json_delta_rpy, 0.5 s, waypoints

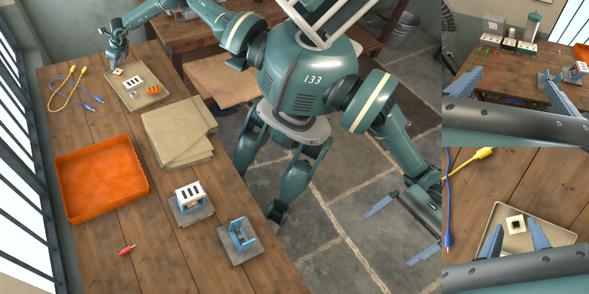R 182 -784 64, 10 -31 -95, -95 -32 0, 43. L 355 406 327, 81 -33 -48, -40 -92 -5, 110. Base. Camera 773 222 964, -48 -33 -82, -61 79 4

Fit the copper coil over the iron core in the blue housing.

{"right": {"position": {"x": 2.5, "y": 0.5, "z": -40.4}, "rotation": {"roll": 1.1, "pitch": -0.1, "yaw": 1.0}}, "left": {"position": {"x": 0.1, "y": -0.1, "z": 0.1}}, "base": {"forward": -0.2, "left": 0.0, "turn_left": 0.0}}
